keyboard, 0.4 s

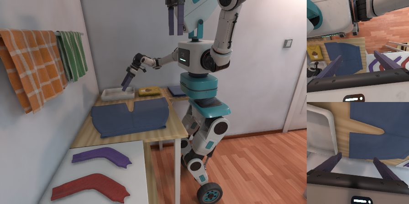R -259 375 1199, -57 81 -14, 23 -1 -97, 128. L 109 4 856, 0 100 0, 18 0 -98, 128. Base. Camera 1322, -2 40 92, 100 6 0

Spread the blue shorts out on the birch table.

R> d3 f4 w7 e1 l1
